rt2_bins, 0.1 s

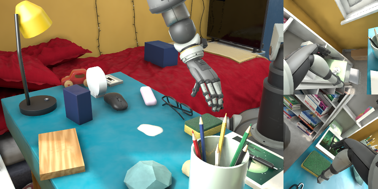R 325 -292 98, 0 0 -100, 71 70 0, 81, tips 13 -10 103, 18 89 104, 3 90 105, -11 90 102, -24 88 86. L 593 -72 304, 0 0 -100, -100 0 0, 81, tips 13 10 103, 18 -89 104, 3 -90 105, -11 -90 102, -24 -88 86. Camera 1091 -329 449, -90 -17 -41, -18 98 -1

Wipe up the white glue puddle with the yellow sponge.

0 128 129 122 128 128 128 0 128 129 129 128 126 129 128 126 128 128 126 128 128 127 129 128 128 128 128 128 128 0 128 128 128 128 128 128 128 128 128 128 128 128 128 128 128
